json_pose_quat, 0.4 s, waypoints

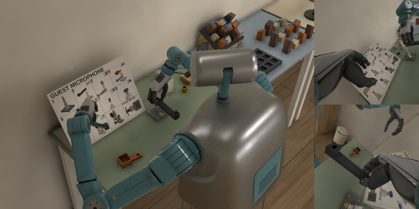R 463 -101 173, 0 0 -100, 18 98 0, 20, tips 15 30 124, 24 65 125, 7 65 125. L 513 221 273, 20 -39 -90, -73 56 -41, 43, tips 15 -17 124, 24 -76 125, 6 -75 125. Base. Camera -430 886 1379, 50 -54 -68, -74 -67 0
{"right": {"position": [0.463, -0.101, 0.173], "rotation": [0.002, 0.091, 0.996, -0.002], "gripper": 0.020, "thumb": [0.015, 0.030, 0.124], "index": [0.024, 0.065, 0.125], "middle": [0.007, 0.065, 0.125]}, "left": {"position": [0.513, 0.221, 0.273], "rotation": [0.009, -0.414, 0.882, -0.226], "gripper": 0.043, "thumb": [0.015, -0.017, 0.124], "index": [0.024, -0.076, 0.125], "middle": [0.006, -0.075, 0.125]}, "base": [0.000, 0.000, 0.000]}

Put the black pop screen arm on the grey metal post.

{"right": {"position": [0.462, -0.100, 0.173], "rotation": [0.002, 0.091, 0.996, -0.003], "gripper": 0.005, "thumb": [0.019, 0.061, 0.110], "index": [0.022, 0.049, 0.119], "middle": [0.006, 0.050, 0.118]}, "left": {"position": [0.512, 0.223, 0.273], "rotation": [0.010, -0.414, 0.882, -0.227], "gripper": 0.044, "index": [0.024, -0.076, 0.126], "middle": [0.006, -0.076, 0.125]}, "base": [0.013, -0.023, -0.075]}
